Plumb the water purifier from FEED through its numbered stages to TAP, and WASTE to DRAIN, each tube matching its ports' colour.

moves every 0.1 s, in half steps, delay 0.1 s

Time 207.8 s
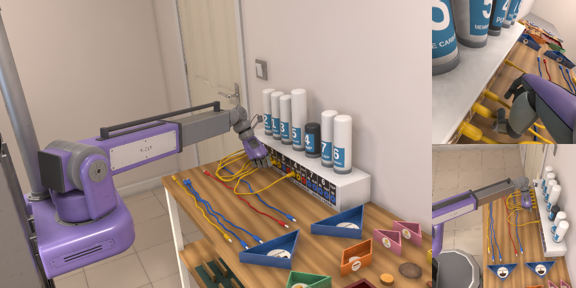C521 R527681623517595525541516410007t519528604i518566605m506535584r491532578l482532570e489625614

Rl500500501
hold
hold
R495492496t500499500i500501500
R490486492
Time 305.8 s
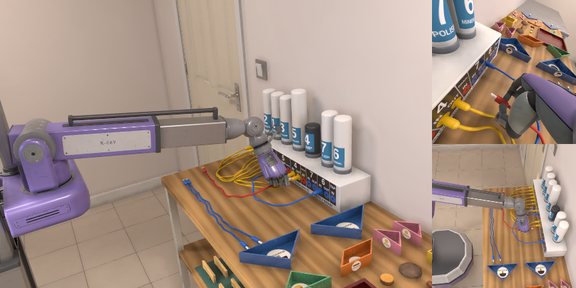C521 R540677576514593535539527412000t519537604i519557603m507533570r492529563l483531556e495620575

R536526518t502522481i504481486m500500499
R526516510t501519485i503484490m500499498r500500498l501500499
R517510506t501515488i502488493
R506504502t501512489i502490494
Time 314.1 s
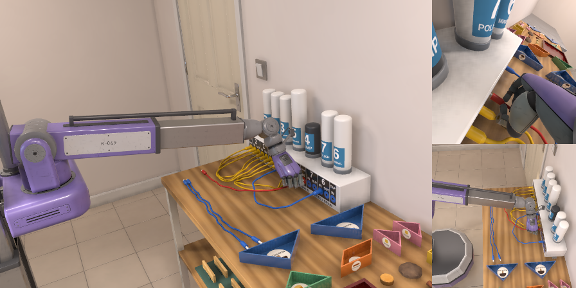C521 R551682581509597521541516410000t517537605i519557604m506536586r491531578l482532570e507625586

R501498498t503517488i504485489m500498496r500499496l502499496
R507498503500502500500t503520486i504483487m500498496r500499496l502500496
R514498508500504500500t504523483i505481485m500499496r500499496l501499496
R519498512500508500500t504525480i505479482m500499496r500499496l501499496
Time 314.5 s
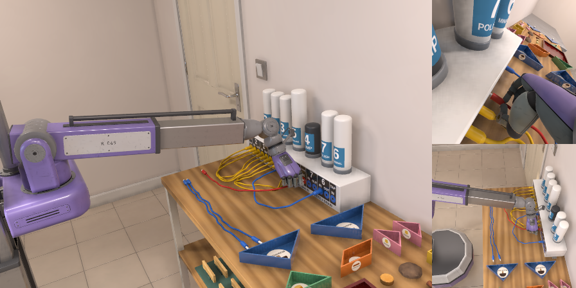C521 R551682581509597521541516410000t517538605i519555602m506534581r492530574l483531565e508626586

R522500515501510498500t506527477i506478479m500499496r500499496l500499496
R521500519501512498500t507527476i506477478m500499496r500499496
R519502518500512500500m500499496r500499496l500500498
Rm501499496r500499496l500501498
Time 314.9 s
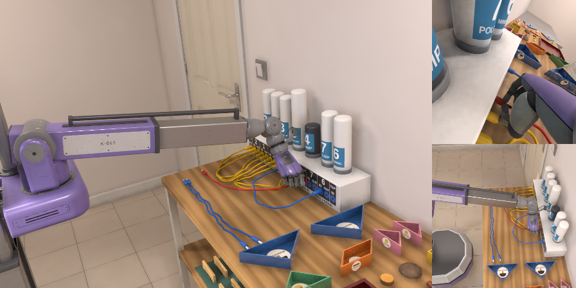C521 R552682581511597520533516407000t514540605i519555603m506532576r492529569l483530559e511626589

hold
Rm500500497r500500496
R517502517
hold
R518502515m500500498
R510500508500492500500t507520484i505481484m500501502r500501501l500500502
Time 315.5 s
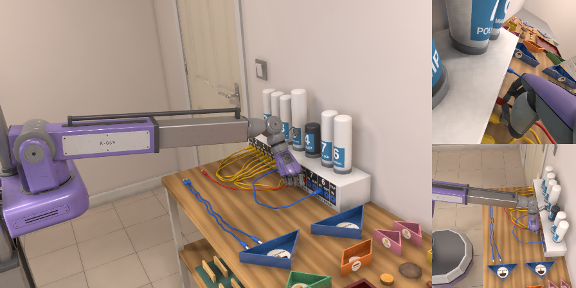C521 R552682582511597520531516406000t514541605i519556603m507532571r492528565l483531557e512626589

R504498501500488500500t505506493i502494495m500500506r500501506l500501505
R500498500500488500500t504493499i499507501m500502512r499504508l500500510
R496498500t503490501i498509502m499503512r499502510l500500508
R491498496501496496500t502489502i498510503m499503509l499500505
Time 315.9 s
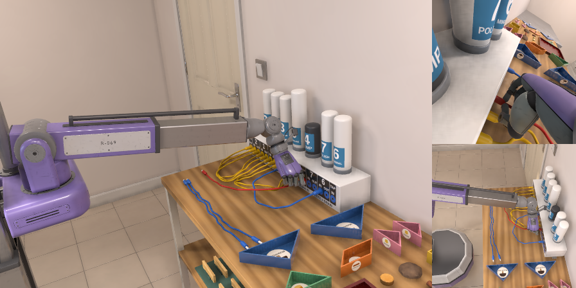C521 R552682582511597521536516408000t516537603i520559603m507533579r492531572l483531564e510625588

R482496491504496491500t502491503i498507502m500503505r500500504l500501502
R473492488505494487500t502493500i500502500l500502505
R469488486506494485500i500499499m500501501
R476490489t500501499i500498500
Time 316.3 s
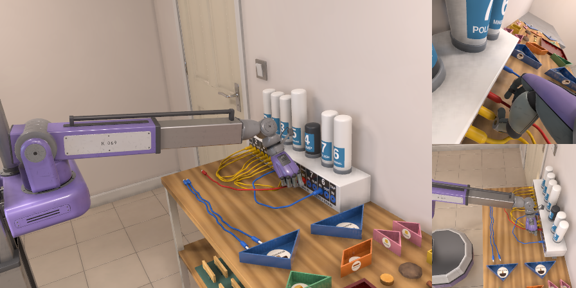C521 R550681581515596523539516409009t518528605i518567605m507536586r491531577l482532567e504625585

R488494493502498494500t499504500
Rt499504500i500499500l500500501
hold
hold
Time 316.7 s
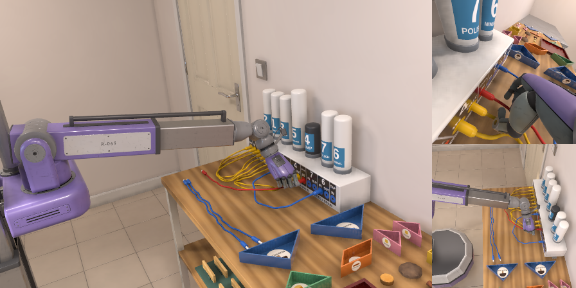C521 R547680579519595525541516410005t518530604i518565605m506536586r491531579l482532570e499625582

R493492497t500499500i500501500
R487484495
R472476496500496500500
R459470502500488500500
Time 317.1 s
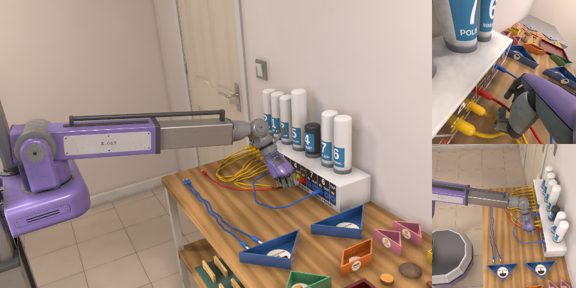C521 R545678579519595525542516411006t518529604i518566605m506536586r491531579l482532570e497623582

R440472518502476501500
R425476534502466501500
R414484553502454501500
R409492566502444501500
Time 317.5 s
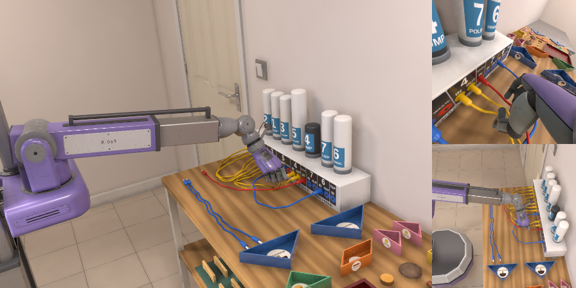C521 R532674585513595529559516421007t518529604i518566605m506536586r491531579l482532570e482619582

R406498574501440503500
R406498574501438503500
R405498575501438503500
R405498575503438503500
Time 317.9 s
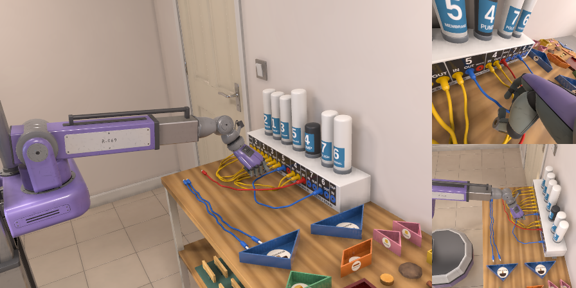C521 R516674597501595532583517446007t518529604i518566605m506536586r491531579l482532570e469619584

R405500577503438503500
R405500575503438503500
R405500575501438503500
R407502576501438503500
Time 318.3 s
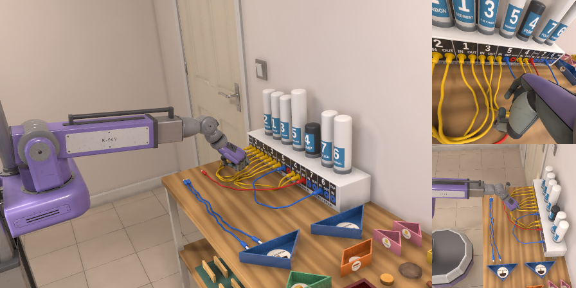C521 R497674612487595530597518483007t518529604i518566605m506536586r491531579l482532570e455618586

R407510576501440503500
R407518576500440504500
R416526571500444504500
R428526560501452503500
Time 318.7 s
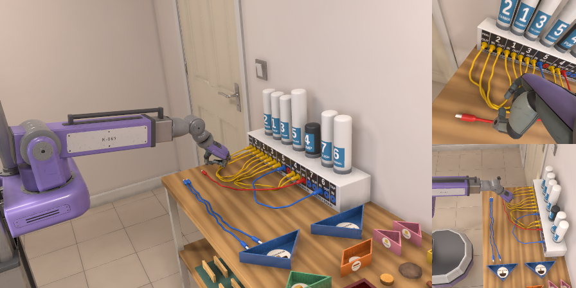C521 R477677628474595520594520526007t518529604i518566605m506536586r491531579l482532570e443620594

R450522543503466503500
R466516528501478503500
R485508511501488503500
hold
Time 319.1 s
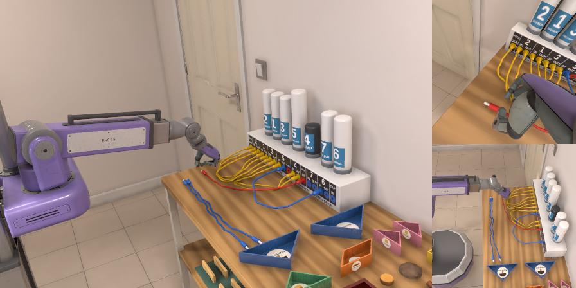C521 R469680634471594516589521541007t518529604i518566605m506536586r491531579l482532570e441623597

R498498499
hold
hold
R501494496
R503486493
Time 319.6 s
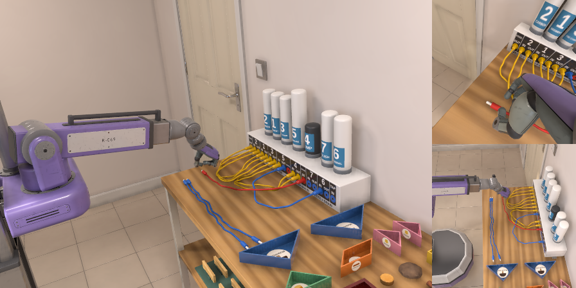C521 R469680634470594516588521543007t518529604i518566605m506536586r491531579l482532570e441623597

R505472487
R506460483
R508448478
R511442476
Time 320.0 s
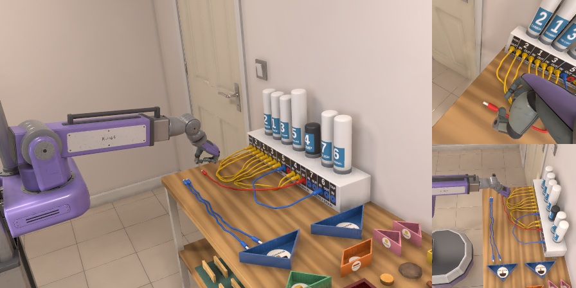C521 R470675632470594516588521543007t518529604i518566605m506536586r491531579l482532570e441619595

R511444476
R510452480
R506464485
R504476489
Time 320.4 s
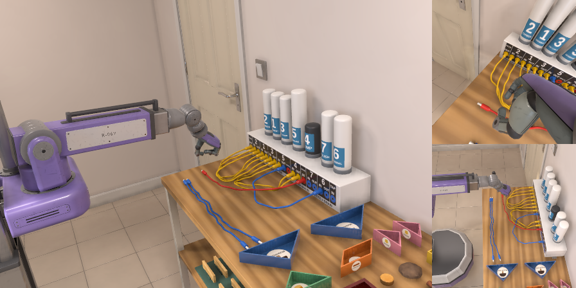C521 R472664628470594516588521542007t518529604i518566605m506536586r491531579l482532570e443610591

R500488494
hold
hold
hold
R498506499501500498500
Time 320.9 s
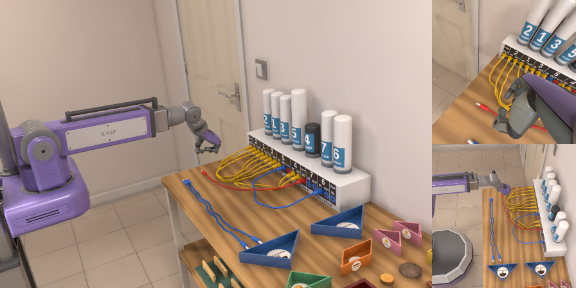C521 R472663628470594516588521543007t518529604i518566605m506536586r491531579l482532570e443609591

R497518501501500496500
R494538504503500493500
R492556505505500491500
R489564507506500489500
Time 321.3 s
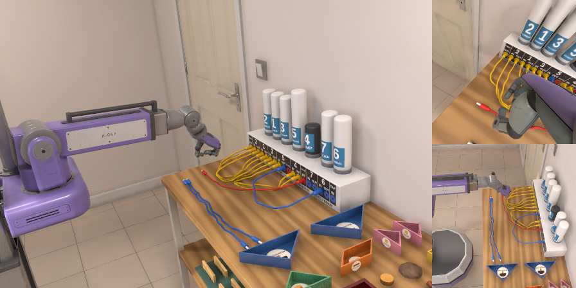C521 R472670629473595518589517543007t518529604i518566605m506536586r491531579l482532570e441615591

R489564507505502491500
R492548505503502493500
R495532502502500494500
R496516500
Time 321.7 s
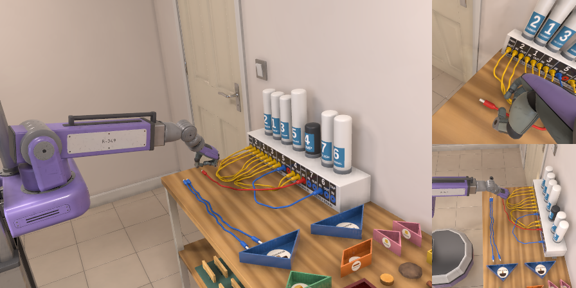C521 R470679630478595520590512543007t518529604i518566605m506536586r491531579l482532570e438623591

hold
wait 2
R499502502
R497510507
R492520514
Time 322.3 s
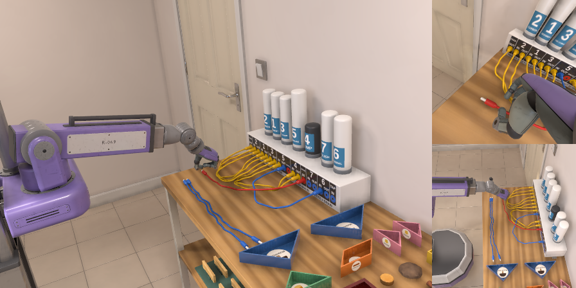C521 R470681631479596520590511543007t518529604i518566605m506536586r491531579l482532570e437625592

R488528519
R490530515
R494528511
R497524503
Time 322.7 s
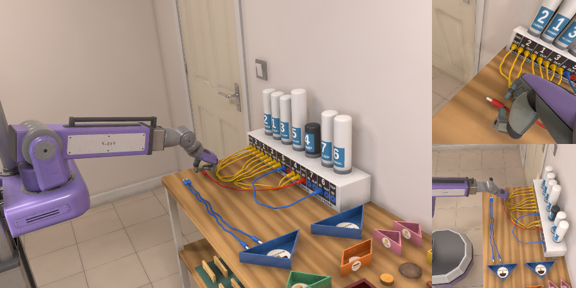C521 R468686634479596520590511543007t518529604i518566605m506536586r491531579l482532570e436629594

R497522501
R500514500
R501510498
hold
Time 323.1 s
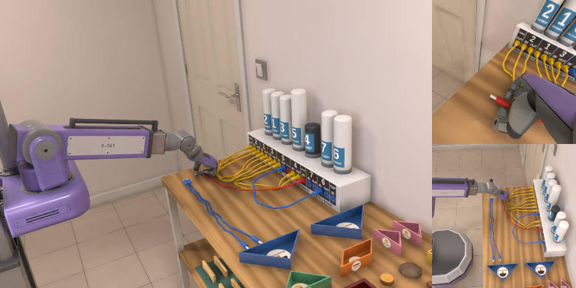C521 R468690635479596520590511543007t518529604i518566605m506536586r491531579l482532570e436632595

hold
Rt500502500i500499501
Rt500505500i500496501
hold
Rt500504500i500496500
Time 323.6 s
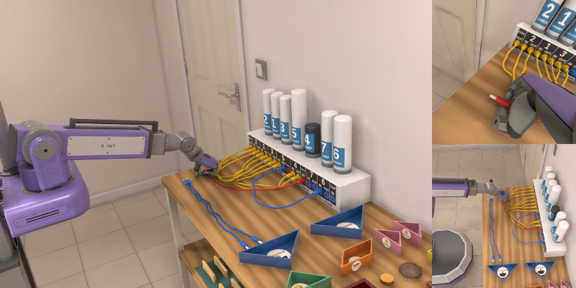C521 R468690635479596520590510543002t518532604i519562604m506536586r491531579l482532570e436633595

Ri501496500
Rt500500499i500500501
Rt501508495i502491495m500499498r500500497l501500499
Rt502519488i504483487m500498496r500499496l501499496
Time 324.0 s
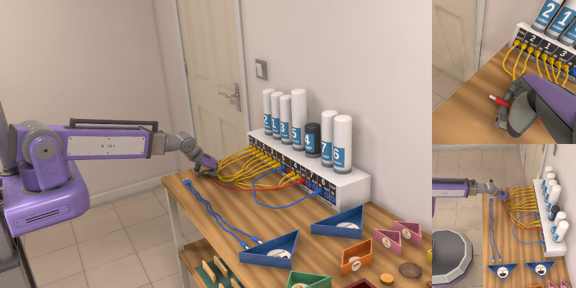C521 R468691634479596520590511543000t518534604i519560604m506536586r491531578l482532570e436633595

Rt504527481i506475478m500498496
Rt503523484i505479483m500498496r500499496l502499496
Rt502520488i504484489m500498496r500499496l502500496
Rt501515491i502488493m500499496r500499496l501500496
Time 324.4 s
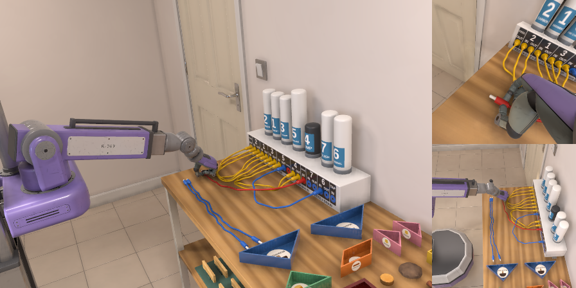C521 R468691634479596520590511543000t518535604i519556602m506534582r492530574l483531566e436633595

Rm500499496r500499496l501499496
Rt502518488i503486491m500499496r500499496l500499496
Rt503520485i503483488m501499496r500499496l500500496
R500500500t504524481i504480484m501499496r500499496l500500497
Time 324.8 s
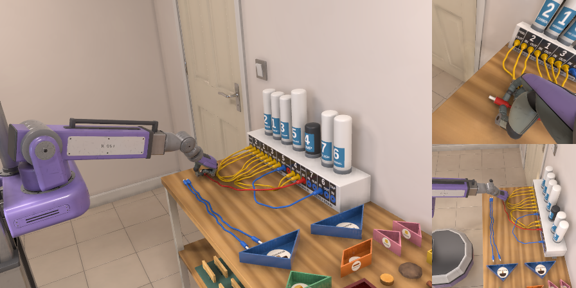C521 R468691634479596520590511543000t518535605i520556602m506533577r492529571l484530561e436633595

R501496498t504526479i505479482m500499496r500499496
R501486498t504526478i506478481m500500496r500500496l500500498
R501472498t503525479i505479482
R501460496t503521483i505482485m500500497r500500496l500501498
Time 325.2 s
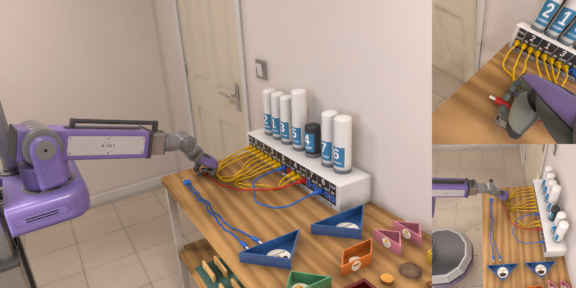C521 R468689634479596520590511543000t518536605i519556602m507532572r492528566l483531557e436631595

R507448494500506500500t502517487i504485489m500500496r500500496l500500498
R518444486500514500500t501512491i502488493m500500497r500500496
R533444476500526500500i502489493m500500499r500500498l501500500
R548454465500538500500l501500501
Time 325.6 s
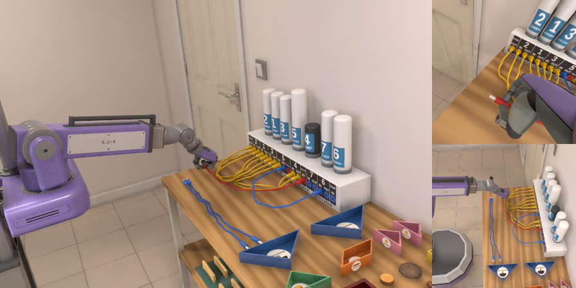C521 R470680633480596521592511538000t518536605i520557603m507532568r492528563l483531554e436623594

R562462455500552500500
R572474450500558500500t502515489i501486490m500501501r500501500l500500502
R576482447500562500500t503518486i502483487
R578490446500562500500t504520484i503481485
